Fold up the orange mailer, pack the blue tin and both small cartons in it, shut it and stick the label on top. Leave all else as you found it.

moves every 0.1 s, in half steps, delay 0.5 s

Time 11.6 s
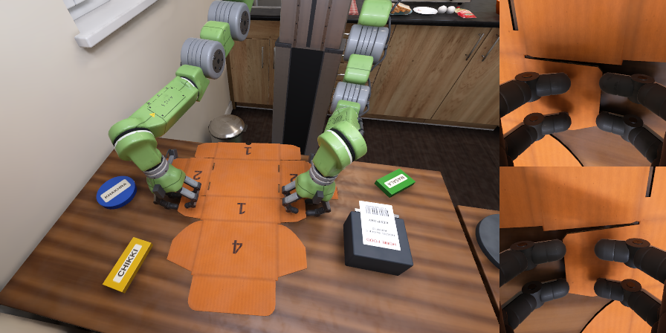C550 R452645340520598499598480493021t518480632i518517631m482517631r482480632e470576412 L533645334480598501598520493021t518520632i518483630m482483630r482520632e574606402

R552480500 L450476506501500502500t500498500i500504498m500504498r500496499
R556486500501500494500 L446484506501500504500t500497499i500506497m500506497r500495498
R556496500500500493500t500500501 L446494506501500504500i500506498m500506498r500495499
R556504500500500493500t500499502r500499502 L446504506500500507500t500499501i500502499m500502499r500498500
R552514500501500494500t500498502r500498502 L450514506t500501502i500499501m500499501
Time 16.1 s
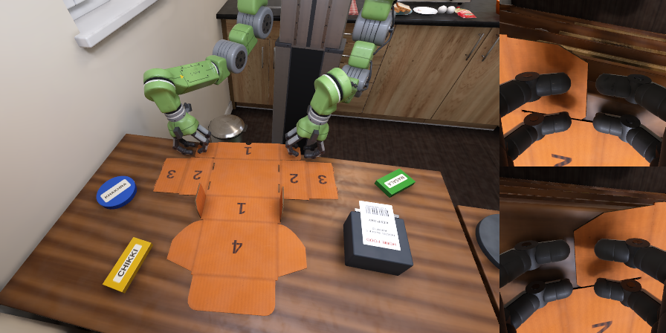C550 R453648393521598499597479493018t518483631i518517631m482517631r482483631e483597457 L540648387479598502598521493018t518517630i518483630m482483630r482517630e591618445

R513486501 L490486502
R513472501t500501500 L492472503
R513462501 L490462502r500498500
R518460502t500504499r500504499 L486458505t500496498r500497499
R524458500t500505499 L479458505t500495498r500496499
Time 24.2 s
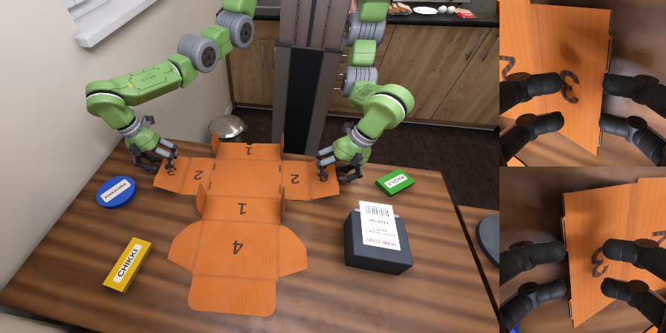C550 R430644371528596498596472492028t518479630i518523631m482523631r482477631e461583433 L559644358472596503596528492029t518522630i518477631m482477631r482523630e589610429

R503500500 L501500502
R506506501 L504508499
R511512502t500503500i500497500m500497500r500503500 L502516499t500497500i500503500m500503500r500498500
R523512501t500506500i500495500m500495500r500505500 L490514500t500495500i500505500m500505500r500495500
R529506499497500500500t500505499i500495500m500495500r500505500 L477504502i500505500m500505500
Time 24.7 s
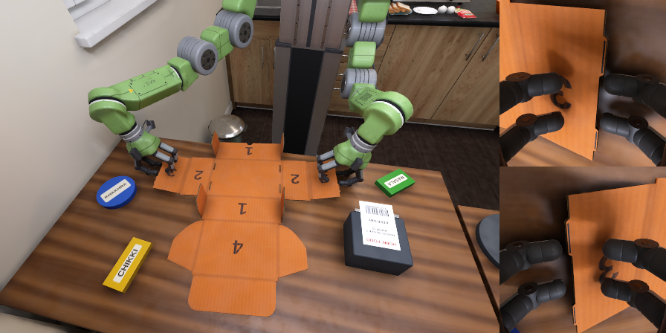C550 R429646371527596498596473492029t518477631i518523631m482523631r482477631e461584433 L560646358472596502596528492030t518523631i518477631m482477631r482523630e589611429

R526496499491500501500t500504499i500495500m500495500r500501500 L476496504491500501500t500499500i500505500m500505500r500495500
R517490500487500502500i500495500m500495500r500499499 L483490504487500502500t500502500i500504501m500504501r500500499
R511484502489500498500t500498500i500501501m500495500 L492484503488500504500t500502499i500504501m500505500r500501499
R505482504495500496500m500495500 L497482502495500503500i500498501m500505500
R503482500499500496500m500495500 L498482501499500506500m500505500
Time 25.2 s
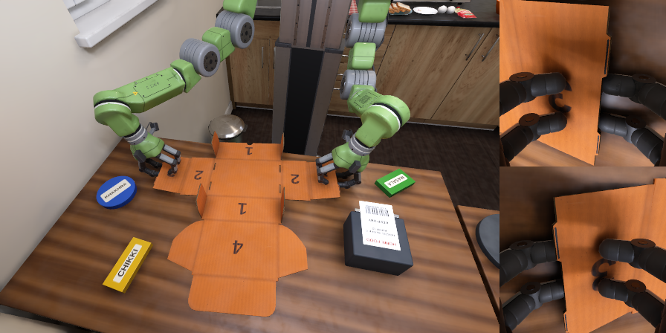C550 R433648371527596497596472493021t518481631i518518630m482518631r482480631e463586434 L558648358473596502596527492022t518520631i518481630m482481630r482520631e589612429

R506484501499500496500m500495500 L496484501m500505500
R508484501499500496500m500495500 L494484502499500506500m500505500
R511484502499500496500m500495500 L492484503m500505500
R511484502t500504498i500496498m500497497r500504498 L492486503500500503500t500498500m500503500
R511488502t500510496i500488494m500491493r500512495 L492490503t500493498i500508497m500506496r500492497
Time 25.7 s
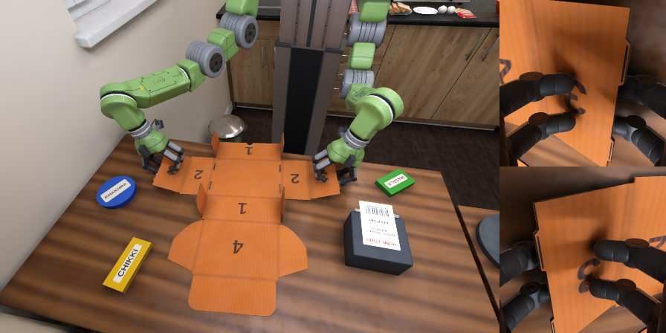C550 R436645371529595491595471494021t518480631i518517631m482511631r482479630e465588437 L555644358470595496595530491021t518521630i518484630m482488631r482521630e589613431

Rt500513493i500482490m500485489r500519491 L494494502t500488495i500515492m500512490r500484492
Rt500511494i500484491m500485490r500518491 Lt500487493i500519489m500516487r500480489
Ri500492495m500484489r500514492 Lt500491495i500512493r500483491
Ri500493497 L503500500500500500500i500507497m500516490r500486492
Li500505499m500513493r500486492
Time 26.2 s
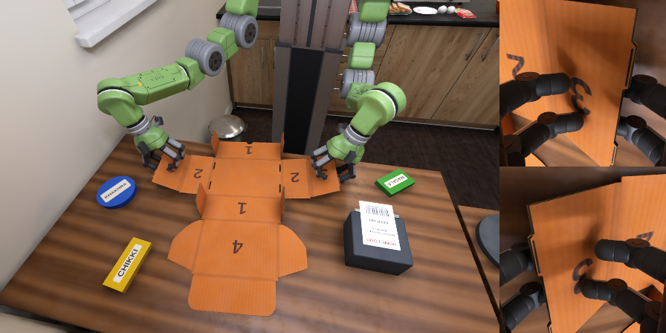C550 R438641371532594491595468494013t518484629i518513628m482505628r482482629e465587438 L553641358467594495594532490018t518518630i518485630m482494630r482521630e589612431

Rr500513493 Lt500492494i500504500m500511496r500485491
R503496500i500493496 L501498502
R514490500 L486490505r500485490
R527482500 L469480505
R534468500500500507500 L460464506500500493500
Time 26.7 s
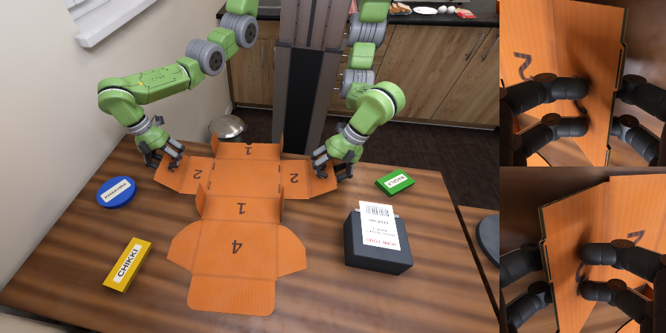C550 R438641371532594491594467495002t518488628i518506625m482505628r482486628e465587437 L552641358467594496594533490001t518513629i518496623m482498625r482516629e588612430

R539454500501500512500t500505497i500493496r500509495 L460452506499500488500
R543448499502500516500t500505498m500485488r500509496 L457448505498500484500
R550450499503500518500 L453450506500498483500i500504497m500511495r500488492
R557454497502502516500i500493495m500485488r500509497 L447454505500498483500
R560460495500502514500 L445458505500498486500i500505496r500489493
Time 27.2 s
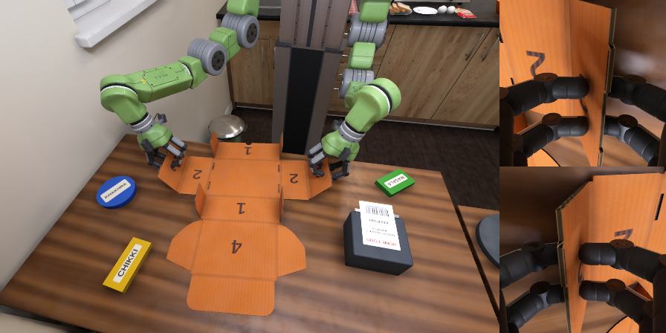C550 R443637370530595491595469494000t518489627i518505625m482504628r482488626e468587438 L547637359468595496595531490000t519512628i518497624m482498626r482514628e587611429

R563470495501502512500 L441466507499500488500
R563476495501500509500 L441474507499498491500i500507495m500513492
R559486497502502506500t500506499i500492494m500484486r500508497 L443482506500498493500
R554494496502502506500 L450488506500498493500
R542502497 L462496505t500492497i500509493m500515490r500489495
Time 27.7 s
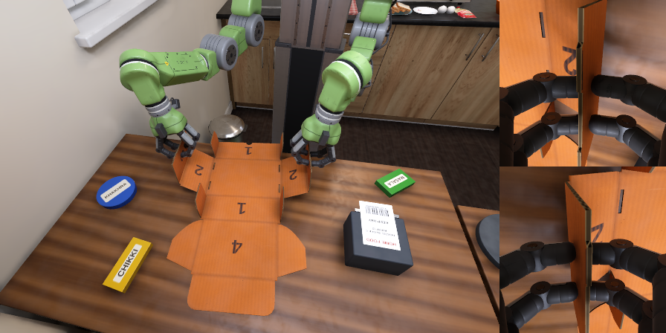C550 R454625370515598491599484493001t518488627i518505625m482504629r482488627e478585441 L536625360483598494598516491002t519513628i518495625m482497628r482513628e579600423

R526506499 L476502504
R494508502501502494500 L508506501501498504500
R463510504500502490500t500504500i500493495m500487489r500506499 L538508498502498506500t500494498i500508494m500512492r500492496
R440518505500500486500t500501500i500498499m500495497r500502500 L562514498502498513500t500498499i500503498m500505498r500497499
R430524508499500481500t500499500i500501501m500501501r500500501 L574520497503498518500t500501500i500499501m500500501r500501500
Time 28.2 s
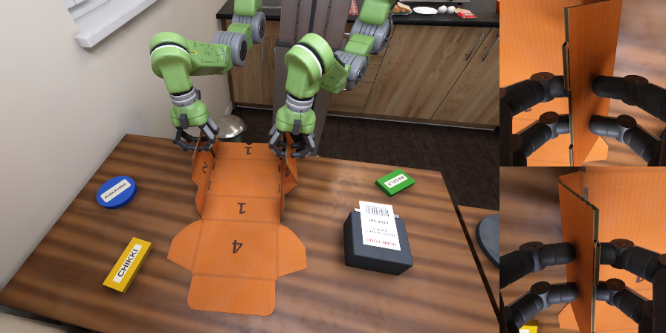C550 R466619368506599492600493493001t518488626i518505625m482504629r482488626e486583442 L523619361492599493599508490004t518514627i518494626m482495629r482513627e570592419

R431528507498500480500t500498500i500502501m500502501r500499500 L573526495502500520500t500502500i500498501m500498501
R439528507498500480500t500498500i500503501m500503501r500499500 L565528496502500520500t500503500i500497501m500497500r500502500
R453524506497500485500t500497499i500503500m500503500r500498499 L550526499502500516500t500503500i500496500m500496500r500503500
R467516506498500490500t500494500i500508501m500508500r500494500 L537518501501500512500t500506500i500492501m500492500r500506501
R479498505t500492503i500513503m500516501r500490502 L526500502t500507503i500488503m500484501r500509502
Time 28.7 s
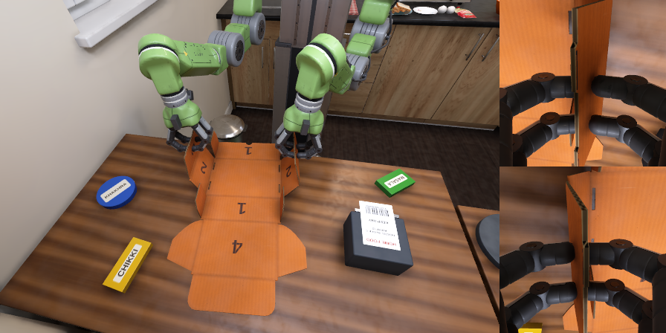C550 R457621369515599492599485494001t518487627i518505625m482504628r482487627e480583440 L532621360484599494598515491003t518513627i518495626m482496629r482514627e577597422

R483480504i500512503r500490503 L520482501t500505503i500489504r500508503
R485466503t500497503i500509503m500510501r500494503 L517468500500500497500i500492503r500506502
R483456504501500504500i500505502r500499502 L519462499499500496500
R483452504500500507500 L519454499500500493500
R485448503501502509500 L518452502499500491500i500498500m500499500r500499500
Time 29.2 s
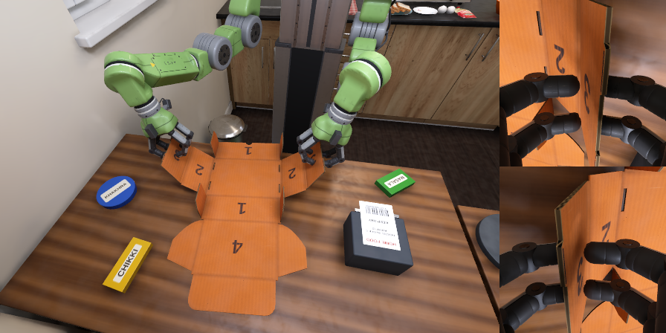C550 R446626370527596491596472494017t518480627i518513627m482513629r482481627e471583439 L544626359472596495596528491019t518521628i518486628m482487630r482520628e584604425

R490454502501502509500 L514454502499500491500i500499500r500498500
R497464502501500509500 L506464501499500491500
R501480502500500507500 L503480500
L500492500
R501498502 Lt500500501
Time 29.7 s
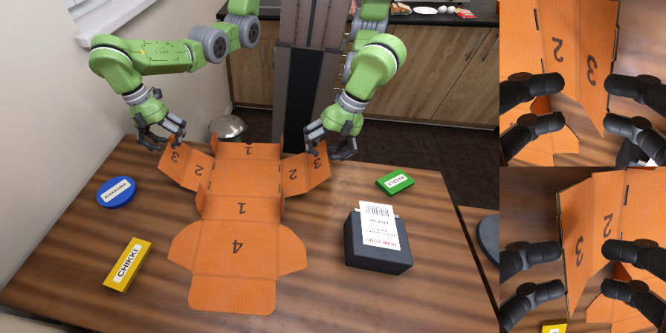C550 R442616370523597491597476494029t518477630i518522630m482523630r482477630e469576438 L548616359476597495597523491029t519523630i518478630m482478631r482525630e585593426

Re502478499
Re502478499
Re502482499
Re502488499
hold
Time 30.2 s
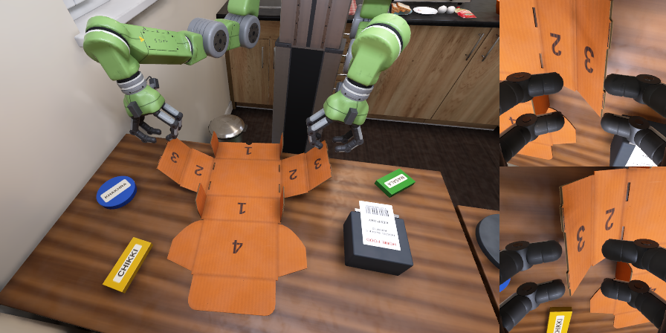C550 R441611370518598491598481493029t518477630i518522630m482523630r482477630e470573437 L549611359480598495598520491030t519523630i518477630m482477631r482524630e584587426

hold
hold
hold
L502498503
hold
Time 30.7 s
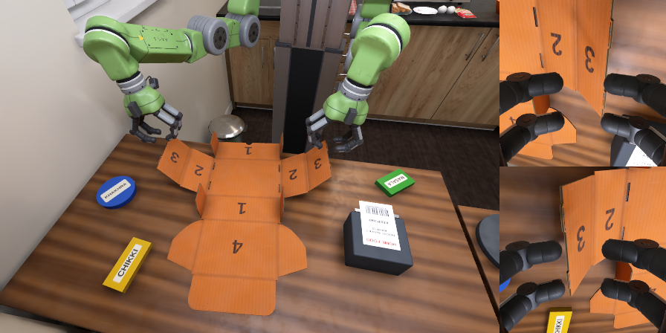C550 R441611370518598491598481493029t518477630i518522630m482523630r482477630e470570438 L549611359480598494598520491030t519523631i518477630m482477631r482524630e584587426

L504498502
hold
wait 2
R531498493502500503500t500495500i500505500m500505500r500496500 L491500511484498499500t500495500i500505500m500505500r500496501
R565500484503498508500t500490502i500511502m500511502r500490502 L478500521472496498500
R587500481502494510500t500487507i500516510m500515510r500485510 L467500530476496487500t500496500i500505500m500505500r500495500
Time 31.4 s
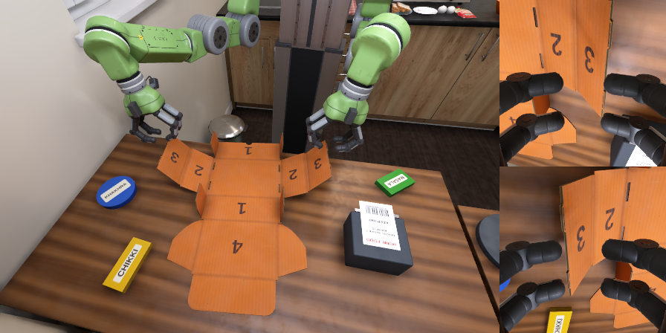C550 R441611370518598491598481493029t518477630i518522630m482523630r482477630e470570438 L549611359480598494598520491030t519523631i518477630m482477631r482524630e585587426

R591500480501488512500t500485515i500514515m500514515r500486515 L461498532489496478500t500501499i500502499m500502499r500498499
R588504482500468510500t500488513i500510511m500509511r500490511 L456500535490496475500t500497497i500507496m500508496r500492496
R582512489499448508500i500507506m500508506r500492506 L453502538483496480500t500501500i500501500m500501500r500499500
R573516495497436507500 L454506542476498490500t500497499i500505498m500505498r500495498e497522531
R569520501496434505500m500503501 L455510547474500498500t500500501i500497502m500497502r500502502
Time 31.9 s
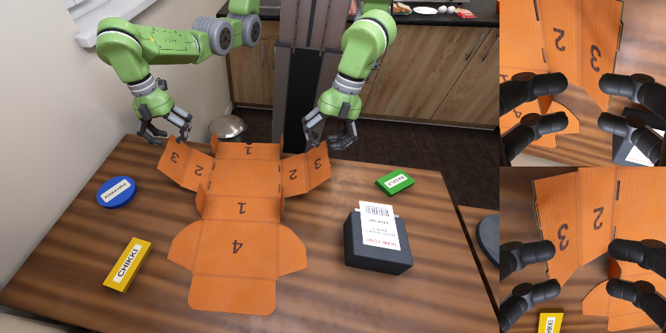C550 R451611368514599493599485495049t519468634i518533634m482533634r482467634e476572437 L545611362484597481598515490020t519518631i518482630m482482631r482520631e584593431

R560522502495436506500t500498500i500501501e528504512 L458514549473500504500t500499501e504524519
R553526502496436508500t500498500 L461516549473500504500r500502502
R543534502497436507500 L468524549472500502500
R536542499499436506500 L476528546472500502500
R532550500501436504500 L483528541475500503500
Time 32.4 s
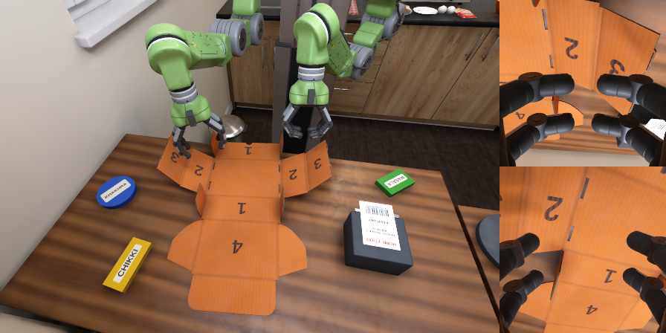C550 R471615365509600497592493538074t519456647i518546646m482546646r482454646e487574438 L534612371498594465600499492014t519517629i518486629m482486629r482515629e582596437

R530558501501436504500 L489530540477500502500
R524564500499436506500 L495532538480500502500
R518566502499440506500e507514503 L499534533482500503500e534532510
R512562504499448506500 L501532529484502502500
R507552503500460503500 L502528523486500500500
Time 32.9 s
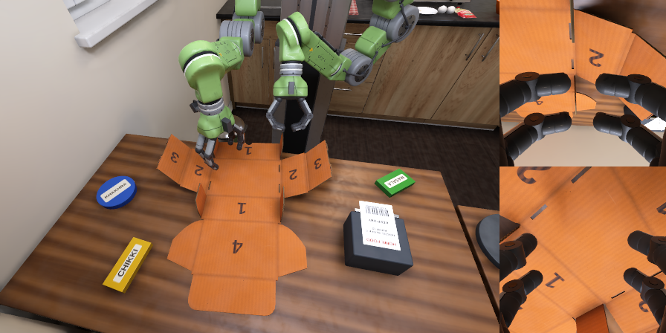C550 R482625365504600499557499582076t519454647i518546647m482546646r482454646e492576440 L526618382496583444600500493018t519517631i518483630m482483630r482517631e588606445

R504530502498476501500 L502516513
hold
hold
L500498503
hold
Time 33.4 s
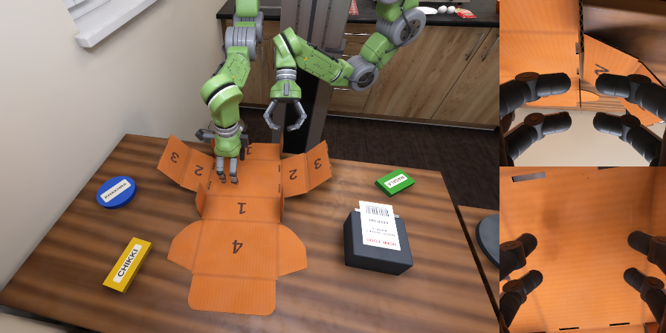C550 R486641365500600500511500599076t519454647i518546647m482546646r482454646e495581441 L525626389495572431600500492018t519517631i518483630m482483630r482517631e597612448

hold
R500498503
L500500503
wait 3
R501510502 L501514502
R501522502 L501528502t500496500i500502500m500503500r500497500
R500526503 L501532502t500494500i500505500m500505500r500495500
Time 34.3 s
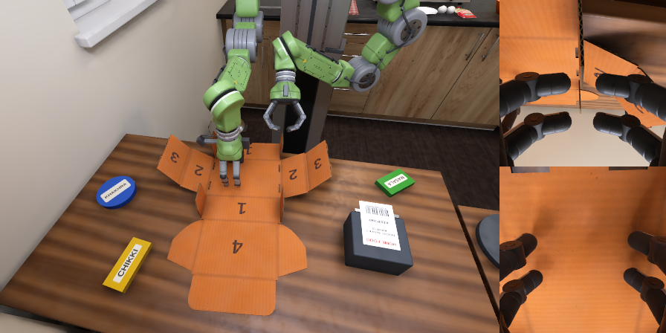C550 R486642365500600500507500600076t519454647i518546647m482546646r482454646e495581442 L525627390495572431600500493018t519517631i518483630m482483630r482517631e597612448

R500522500 L501524502r500495500
R500526503 L501518502t500496500i500505500m500505500r500495500
R501534504 L500512500t500497500i500505500m500505500r500495500
R499536506500500500500i500497501m500498501r500500501 L499508498t500497500i500505500m500505500r500495500
R499540506 Lt500497500i500505500m500505500r500495500
L496498491504502499500t500496500i500505500m500505500r500495500
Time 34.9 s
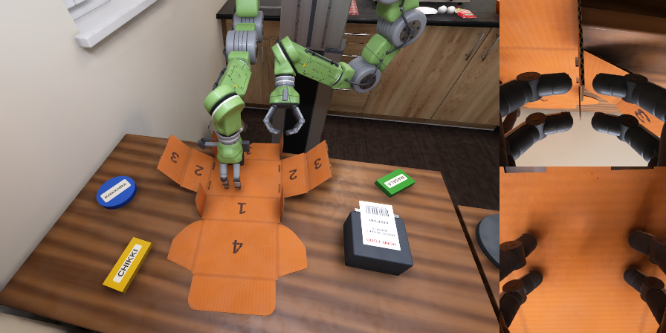C550 R486645364500600500507500600077t519454647i518547646m482547646r482454646e495583441 L525632390495572431600500493010t519512631i518486630m482486630r482514631e599614448

Ri500496502m500497502 L496490483509502499500t500497497i500506496m500506496r500494496
Ri500495502 L495484472516500498500t500492493i500513490m500512490r500487490
Rm500496502 L495482462522498499500t500488490i500519485m500518486r500482485
Rm500496502r500500502 L495480455523500498500t500489491i500518487m500516488r500483487
Ri500494502 L495482447525500497500t500488492i500519488m500517489r500482488
